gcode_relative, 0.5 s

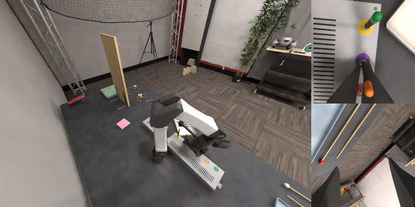R 363 -298 176, 74 4 -67, 37 81 46, 75. L 236 262 62, -1 32 -95, 100 2 0, 8. Camera -112 70 656, 44 63 -64, 82 -57 0

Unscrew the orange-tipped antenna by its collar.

T2 G91 G1 X3.0 Y1.6 Z0.0 A-0.5 B-0.5 C54.7 S0.0
